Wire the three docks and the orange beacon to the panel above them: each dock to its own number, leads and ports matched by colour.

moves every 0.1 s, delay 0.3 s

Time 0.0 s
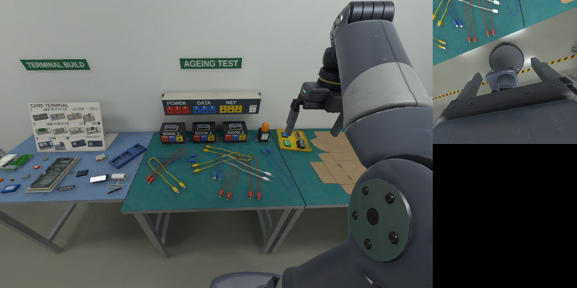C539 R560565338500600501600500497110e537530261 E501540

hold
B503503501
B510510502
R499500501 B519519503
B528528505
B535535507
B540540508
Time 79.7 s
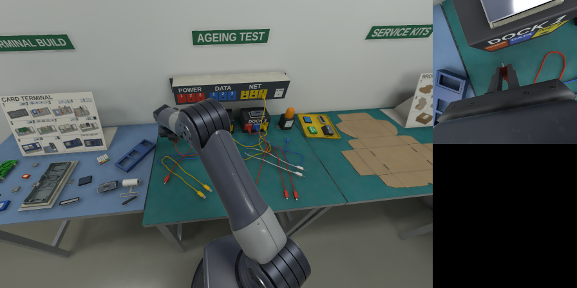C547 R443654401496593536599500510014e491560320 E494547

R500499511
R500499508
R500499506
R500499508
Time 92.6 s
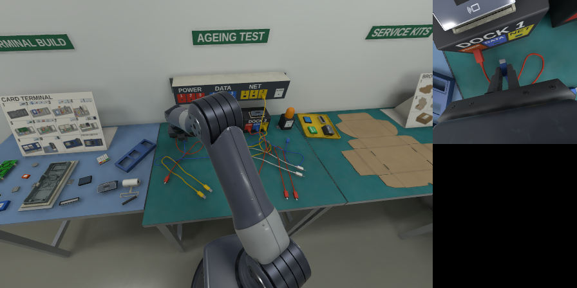C547 R455653400496594535599500510014e497556319 E494547

hold
hold
hold
R500499505501500500500
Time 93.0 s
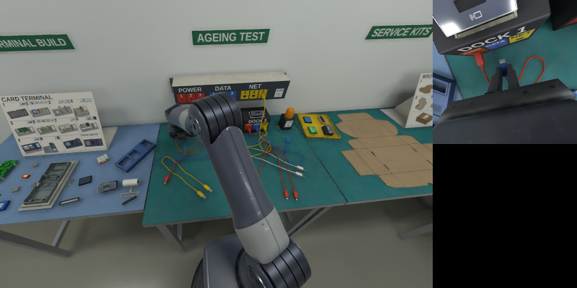C547 R454653401496594535599500510014e497556320 E494547

R499499511
R500500514
R500500514
R500499511501499501500
R500499508
R500499510
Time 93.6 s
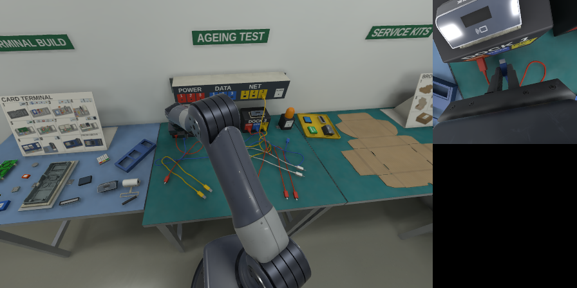C547 R454654405497593535599500510014e496559322 E494547

R500499514
R499499517501500500500
R499500520
R499500517
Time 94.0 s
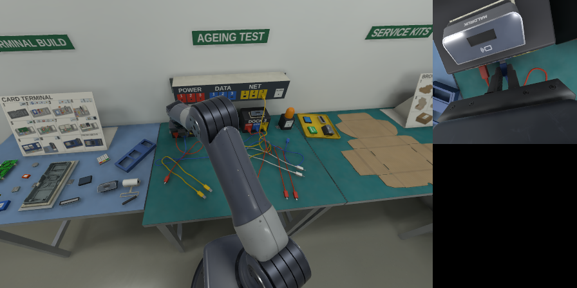C547 R453654409496593535599500511014e496561325 E494547

R499500515
R500500510
R500500504
R501500503
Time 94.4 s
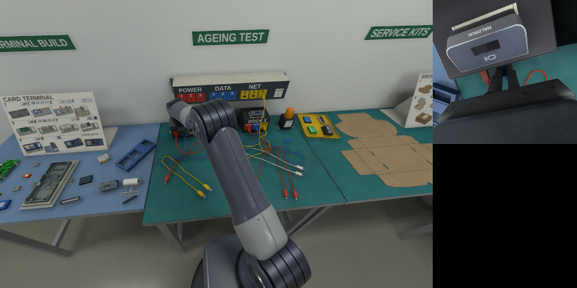C547 R453653412497594533599500511014e495564328 E494547

hold
hold
R501499504501501500510
R501499504501501500505
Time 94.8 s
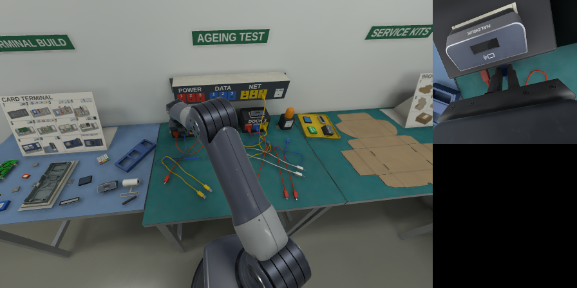C547 R453653410496594535599500511014e496562326 E494547

R501501501501500500500
R501499499
R501497499501500500511
R501494494
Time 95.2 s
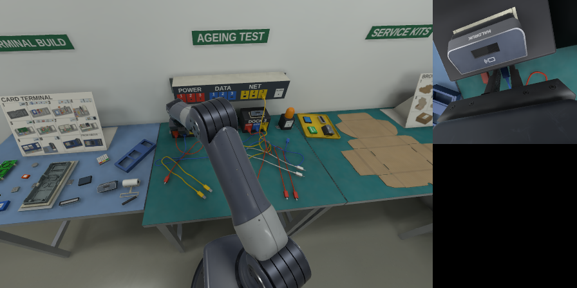C547 R453654411496594535599500510023e496563325 E494547

R501489487
R503483477
R504480469500501500500
R507483461500508500500
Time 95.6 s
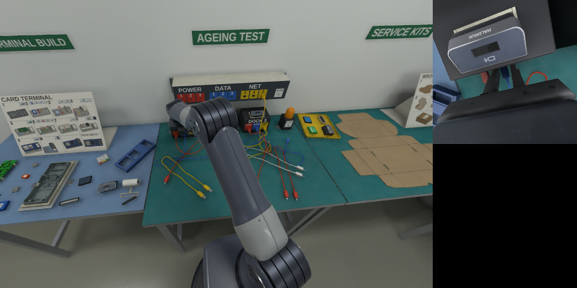C547 R453653410496593536599500511030e496562325 E494547

R509490457500515500500
R510495461499522500500
R511499468499526500500
R511501471500529500500
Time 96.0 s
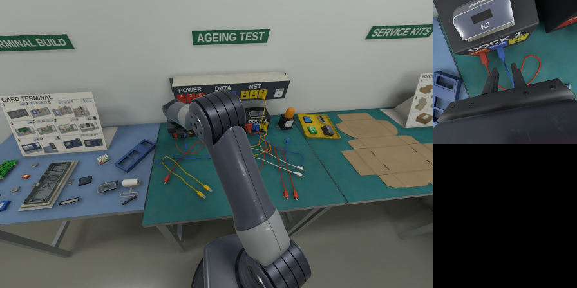C547 R455646398498593537600500506030e498552315 E494547

R511501470500529500500
R511500470500529500500
R511501470500529500500
R510501471500529500500
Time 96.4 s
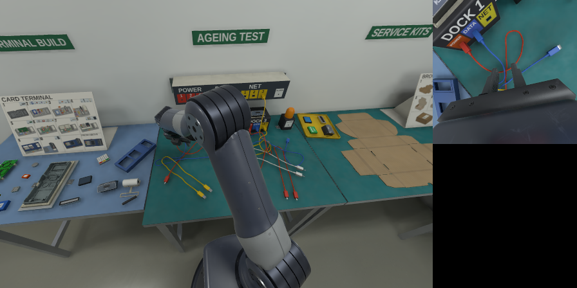C547 R459645383511593535595500470030e498546307 E494547

R511500471500528500500
R511500471500528500500
R511501471500528501500
R511501471500529501500
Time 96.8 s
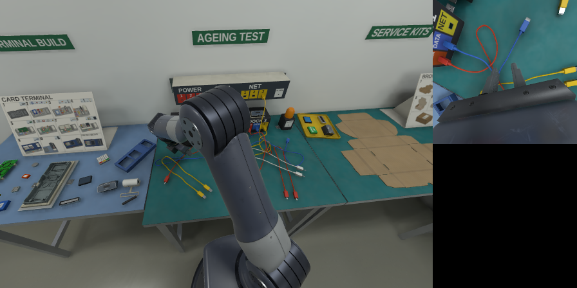C547 R464646370524593527574500433030e497544303 E494547

R510500470500529500500
R510501470499529500500
R510501470499528500500
R511501471500528500500
